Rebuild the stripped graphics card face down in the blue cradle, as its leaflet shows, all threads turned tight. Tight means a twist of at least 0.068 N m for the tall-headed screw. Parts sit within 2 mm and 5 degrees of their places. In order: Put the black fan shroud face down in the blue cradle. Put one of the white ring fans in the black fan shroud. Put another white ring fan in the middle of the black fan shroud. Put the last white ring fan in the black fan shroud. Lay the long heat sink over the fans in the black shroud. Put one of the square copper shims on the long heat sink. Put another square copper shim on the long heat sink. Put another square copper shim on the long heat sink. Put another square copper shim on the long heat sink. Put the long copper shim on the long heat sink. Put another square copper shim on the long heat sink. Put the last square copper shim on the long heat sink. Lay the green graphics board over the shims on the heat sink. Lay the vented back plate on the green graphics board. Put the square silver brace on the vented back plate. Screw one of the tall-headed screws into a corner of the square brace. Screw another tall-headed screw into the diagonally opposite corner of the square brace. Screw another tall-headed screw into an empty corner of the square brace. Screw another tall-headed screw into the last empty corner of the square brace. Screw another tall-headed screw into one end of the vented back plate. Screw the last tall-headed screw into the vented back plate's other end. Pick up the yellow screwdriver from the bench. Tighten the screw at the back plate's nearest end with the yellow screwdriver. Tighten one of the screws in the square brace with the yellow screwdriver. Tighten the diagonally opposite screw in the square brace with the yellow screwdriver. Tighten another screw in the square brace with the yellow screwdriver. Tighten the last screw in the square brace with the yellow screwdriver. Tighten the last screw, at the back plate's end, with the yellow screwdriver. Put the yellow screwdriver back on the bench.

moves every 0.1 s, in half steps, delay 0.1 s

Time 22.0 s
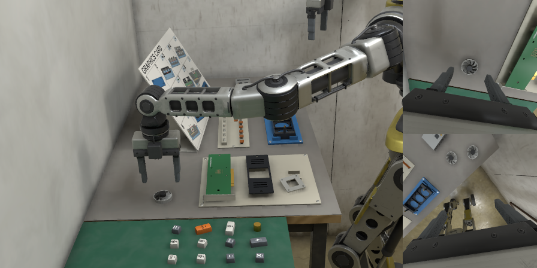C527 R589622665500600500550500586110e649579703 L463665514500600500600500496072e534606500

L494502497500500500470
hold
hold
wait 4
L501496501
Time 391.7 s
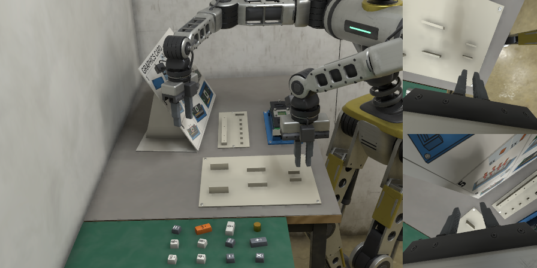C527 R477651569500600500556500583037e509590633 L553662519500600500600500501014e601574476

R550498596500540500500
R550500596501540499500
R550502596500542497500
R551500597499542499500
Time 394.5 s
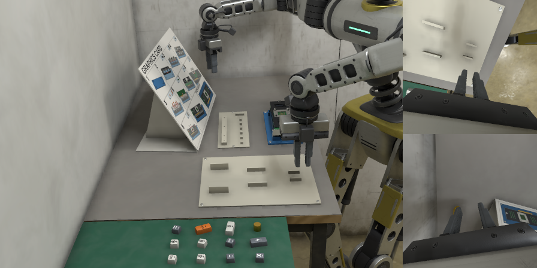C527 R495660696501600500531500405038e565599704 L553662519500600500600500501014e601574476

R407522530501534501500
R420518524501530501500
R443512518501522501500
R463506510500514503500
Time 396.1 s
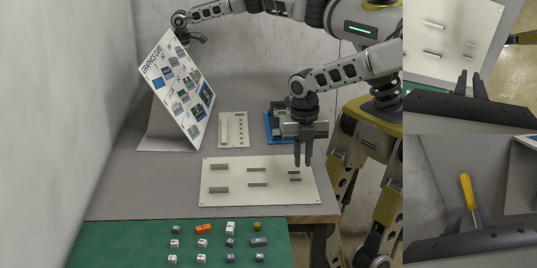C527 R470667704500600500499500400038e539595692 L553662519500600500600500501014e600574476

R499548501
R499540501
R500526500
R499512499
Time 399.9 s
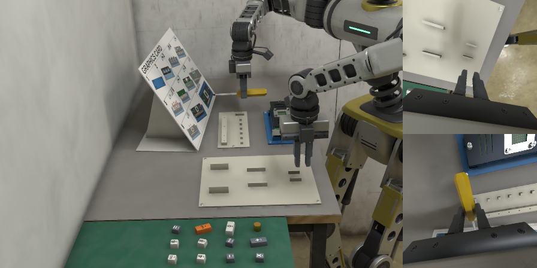C527 R523661630500600501499501400025e547595697 L553662519500600500600500501014e600574476

R494498395e402478411
R493498394e412478405
R491498395e423480396
R493498397e437486399
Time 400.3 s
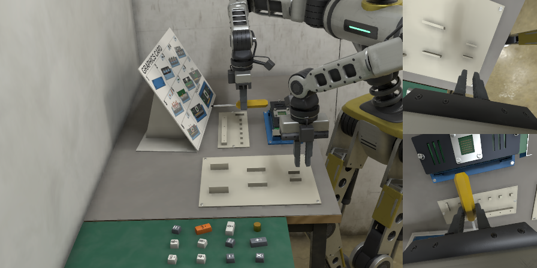C527 R521661607501600501499501400025e524591677 L552662519500600500600500501014e600574476

R494498395e449490397
R494500395e459494393
R494500395e469496397
R494500395e478502399
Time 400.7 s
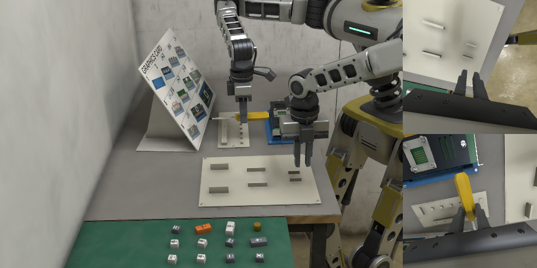C527 R520661584501600501499501400025e512589653 L552662519500600500600500501014e601574476

R493500397e488500398
R493498397
R492498402
R495500414
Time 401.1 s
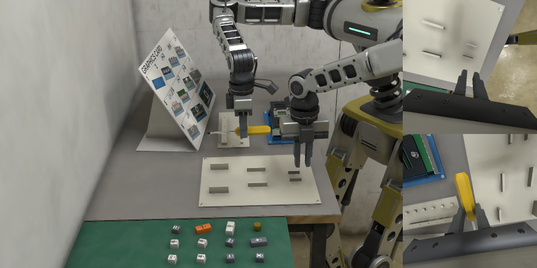C527 R518661561501600501499501400025e509589630 L552662519500600500600500501014e601574476

R496500435497500500500
R497500459
R496500479
hold
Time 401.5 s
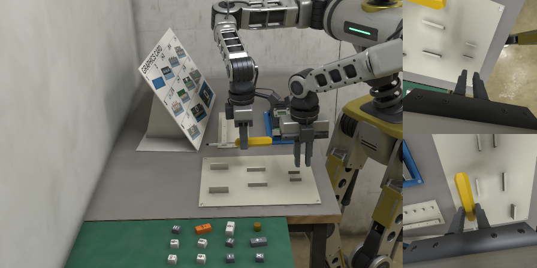C527 R517661546501600500499500400025e511590616 L553662519500600500600500501014e601574476

hold
hold
B500500498
B498500492
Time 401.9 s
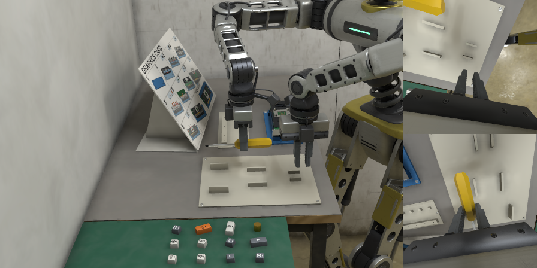C527 R517661545501600500499500400025e511591616 L552662519500600500600500501014e601574476

B496500483
B494500474
B492500466
L499500501 B490500458
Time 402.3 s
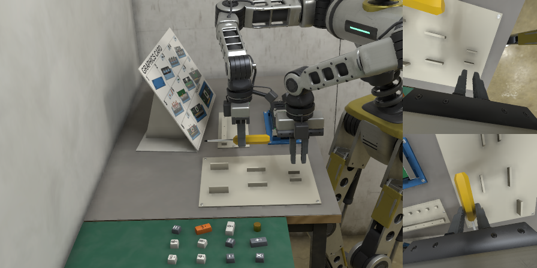C527 R516661553501600500493500400025e513591622 L550662524500600500600500495014e597574478

R501498501 B489501450
R500498503 B487501443
B486501437
B484501432
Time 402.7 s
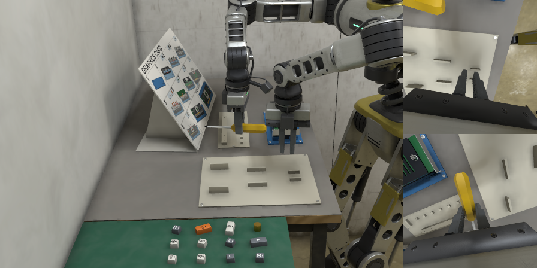C527 R516661573501600500477500403025e524591640 L545662539500600500598500480014e585574485

B483501427
B483501424
B483501421
L499500501 B482502419
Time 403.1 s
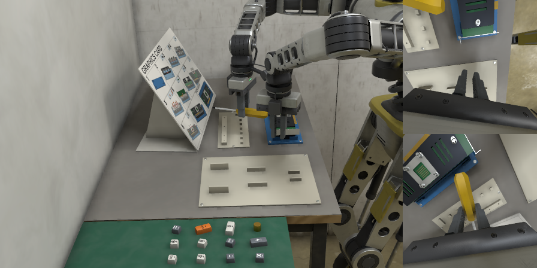C527 R522661600501600499456500410025e543591663 L542662561500600500591500458014e569574499

B481502419
B481501419
B482501420
B483501423
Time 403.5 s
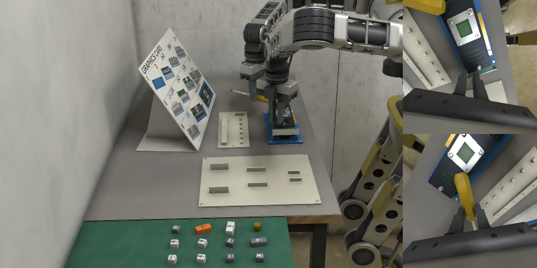C527 R535661628500600499435500424025e571591684 L545662585500600500578500437014e556574519

R500500500 B483501426
B484501430
L501500499 B485501435
B487501441
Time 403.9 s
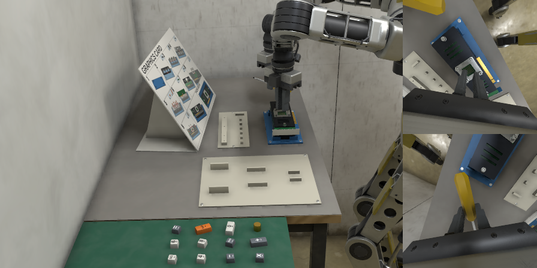C527 R552661649500600499420500440025e601591696 L552662605500600500562500421014e548574539

B488501448
B490500455
B492500462
R499500499 B493500471
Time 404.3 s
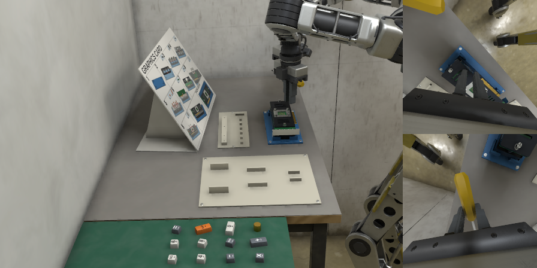C527 R566661662500600499412500453025e623591701 L560662618500600500549500413014e545574554

L499500499 B495500480
B497500488
R499500499 L499500499
hold
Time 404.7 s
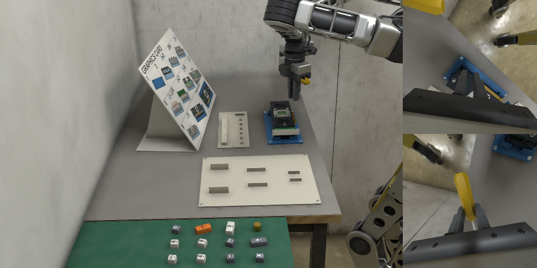C527 R572661665500600499409500458025e632591701 L563662622500600500544500410014e545574560

hold
hold
hold
R496498493494504500500 L499490501504498499527
R489494486489506500500 L496478501510494499500
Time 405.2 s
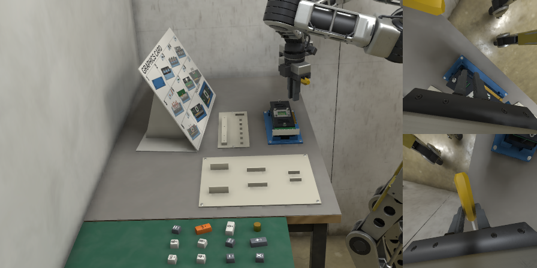C527 R571661665500600499409500458025e632591701 L563662622500600500544500410014e545574560

R482490476480512500500 L491462503517488500500
R478488466472516499500 L489448503523482498500
R474486461469518499500 L486440502527480496500
R473484460468518498500 L486438502528480495500
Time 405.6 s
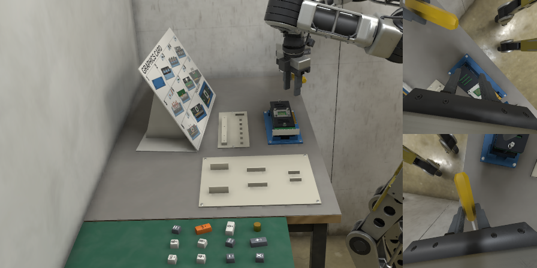C527 R568659660500599485406495466025e631593701 L561654622500599512552510415041e545572551

R473482460468518495500 L487438504527482494500
R473484460468518495500 L487442504528482492500e513496438
R473484460468518495500 L486450502528480492500
R473482460468518492500 L487458501527482491500
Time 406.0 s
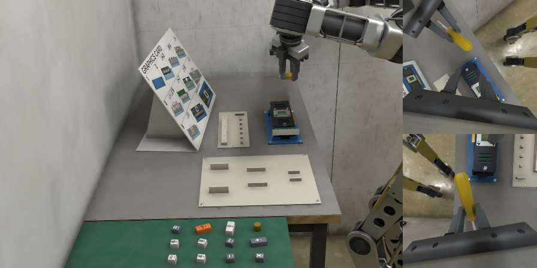C527 R562656651499592462402492481025e629598699 L558640623501594533564525428041e547570536

R471482461466518491500 L487466504529482489500
R473482463466516491500 L486476502529482489500
R477484467470514492500 L486486502527484488500
R480486470476512492500 L486494502527486488500
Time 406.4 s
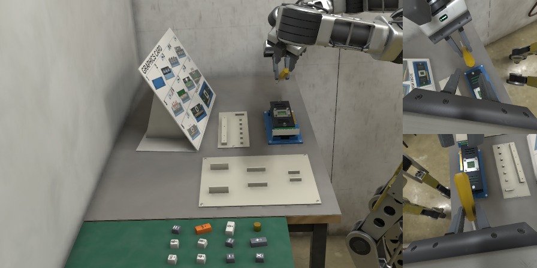C527 R556652643499580440400495496025e626603695 L555633623502585553576533444041e549574523

R485490478483508494500 L489500503524486488500
R492494488489504497500 L490502501520488489500
R496496496 L493502501516492493500
L496502501509496497500
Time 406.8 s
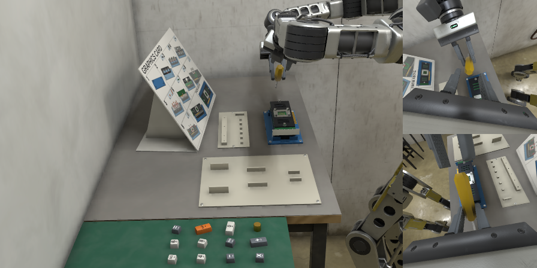C527 R552650638498571430400500503025e624607692 L552632624503574568584535458041e551581516

R500500500500500500500 L499500501504498499500
R500500500 L500500500
hold
hold
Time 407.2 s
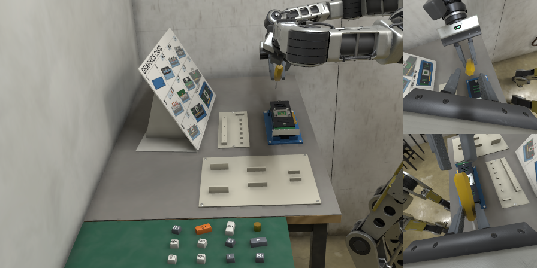C527 R552650638498571429400500503025e624607692 L552632624502570571585536462041e552582514

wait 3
L500508508
L501518518
L501528527
L501534533
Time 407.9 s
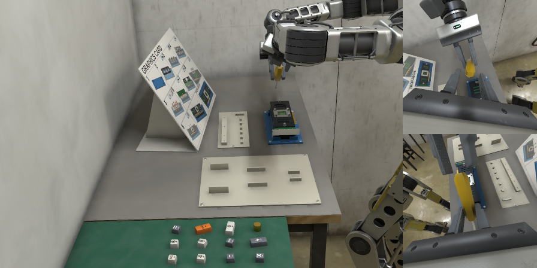C527 R552650637498571429400500503025e624607692 L552634626502571571585536462041e551582516

L502536534500502500500e480498546
L501534533e483496543
L499524525
L501516516
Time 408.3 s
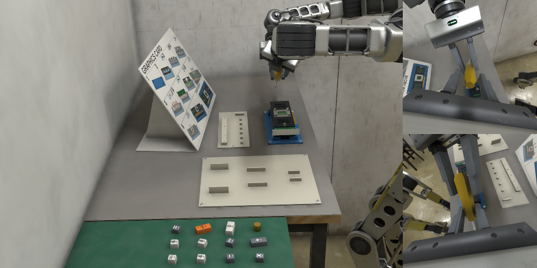C527 R552650637498571429400500503025e624606692 L552642633503571571585536461041e547582525

L500506506
hold
hold
L500500500500500500460
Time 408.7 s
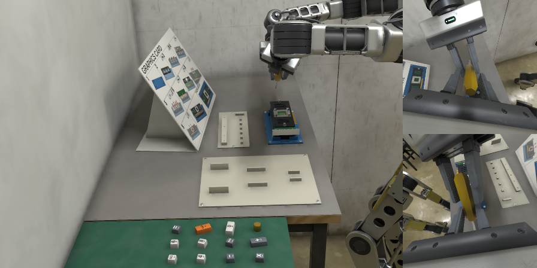C527 R552650637498571429400500503025e624607692 L552644635503571571585536461041e546582528

L500500500500500500460
L500500500500500500470
hold
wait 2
R500500500500500500519
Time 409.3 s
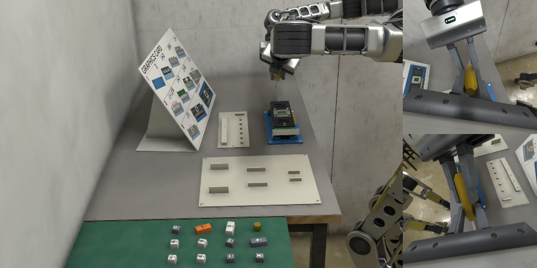C527 R552650637498571429400500503025e624607692 L552644635503571571585536461022e546582528

hold
hold
hold
R501496504
R501488513
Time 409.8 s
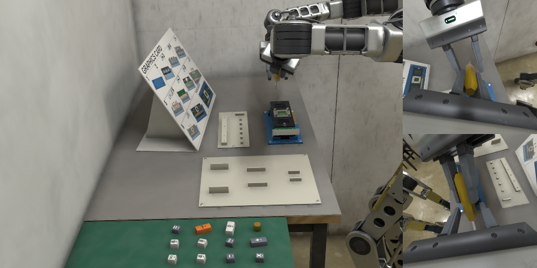C527 R552650637497571429400500503044e624607692 L552644635503571571585536461022e546582528

R501476524 L500498500499496496500
R501466533 L500496500496490490500
R502468531 L500492497491478481500
R502478523 L500488497485466470500
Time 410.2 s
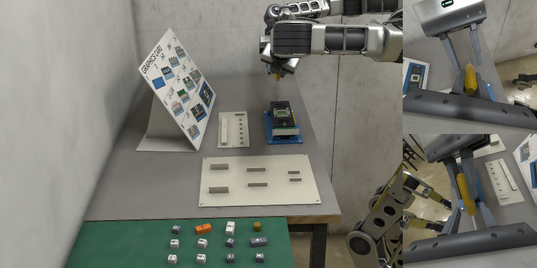C527 R552646641497571429400500503044e625604694 L552644635503571570587533463022e546582528

R501488513 L500486497484456463500
L499484496483452461500
L500484494483450461500e501474518
L502484496482450464500
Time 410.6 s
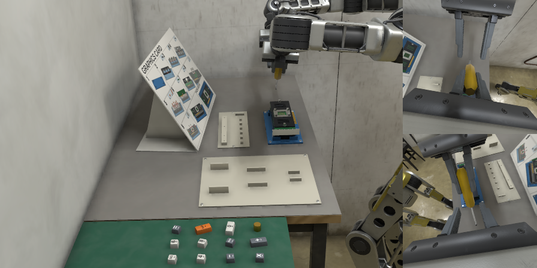C527 R552642646497571429400500503044e625602695 L552641634502579561599505491022e546579531

L500484497481448466500
L499484496482446467500
L500484494482446470500
L500484494482446470500
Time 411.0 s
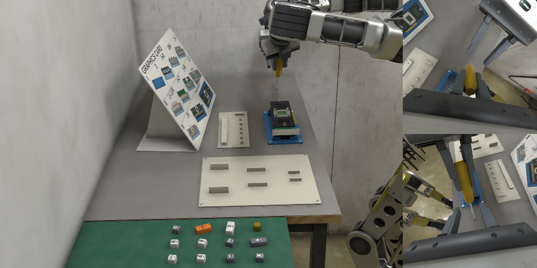C527 R553642645497571429400500503044e625602695 L552638634502585552595482526022e546574535

L499486496482444473500e506470524
L500486494482442476500e508468523
L500486492482442476500e508472523
L500488492484442477500
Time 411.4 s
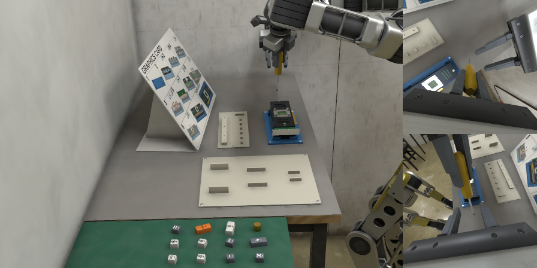C527 R552642645498571429400500503044e625603695 L552634632501592539566470569022e547568540

L499490493484440480500
L499490493482440481500
L500490492482440484500
L500490489482438487500
